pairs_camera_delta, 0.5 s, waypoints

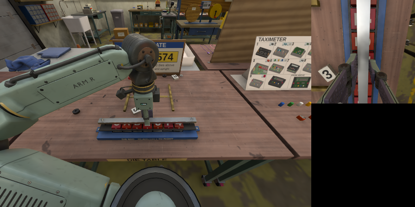R -33 57 419, 1 71 71, 1 71 -71, 22. Base. Head 0 45. Camera 420, 0 -71 -71

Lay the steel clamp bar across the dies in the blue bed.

position x=+0 y=-3 z=-4 rotation rx=+0.0 ry=+0.1 rz=+0.0 grip=-11 | base forward=+0 left=+0 turn_left=+0.0
